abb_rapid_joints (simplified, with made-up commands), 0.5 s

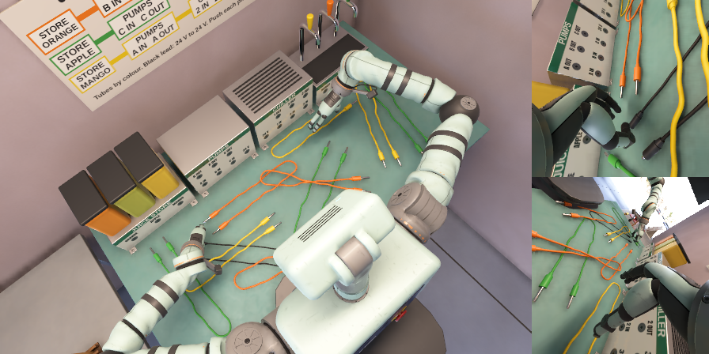R joints 39 83 -21 101 146 -90 -42, 452 -330 147, 12 1 -99, 0 100 1, 81, tips 13 -10 103, 18 89 104, 3 90 105. L joints 72 79 -84 132 48 -57 61, 447 209 33, 20 22 -96, -72 69 0, 13, tips 14 -21 90, 14 -57 92, 5 -36 62. Torso joints 212. Base. Camera 54 115 1104, 36 -17 -92, -64 -76 -10
T_ROB_R: MoveAbsJ [39.0,83.4,-21.2,101.5,145.9,-90.5,-41.9], v10, fine, tool0;
T_ROB_R: g_MoveTo 80.6;
T_ROB_R: Set_thumb [12.7,-10.4,103.3];
T_ROB_R: Set_index [17.8,89.1,104.2];
T_ROB_R: Set_middle [3.4,89.7,105.2];
T_ROB_L: MoveAbsJ [72.0,78.8,-83.8,132.5,47.8,-57.4,60.6], v10, fine, tool0;
T_ROB_L: g_MoveTo 12.6;
T_ROB_L: Set_thumb [14.3,-21.4,90.5];
T_ROB_L: Set_index [14.2,-56.8,91.8];
T_ROB_L: Set_middle [5.2,-36.4,62.4];
Set_torso [211.9];
Set_base [0.0,0.0,0.0];

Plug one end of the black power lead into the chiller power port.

T_ROB_R: Set_thumb [12.6,-10.3,103.3];
T_ROB_R: Set_index [17.8,89.0,104.3];
T_ROB_R: Set_middle [3.4,89.6,105.3];
T_ROB_L: MoveAbsJ [69.1,76.3,-84.6,129.9,43.1,-56.4,61.7], v50, fine, tool0;
T_ROB_L: g_MoveTo 12.7;
T_ROB_L: Set_thumb [14.3,-21.2,90.6];
T_ROB_L: Set_index [14.0,-56.9,91.9];
T_ROB_L: Set_middle [5.2,-36.4,62.5];
Set_base [0.1,0.0,0.0];
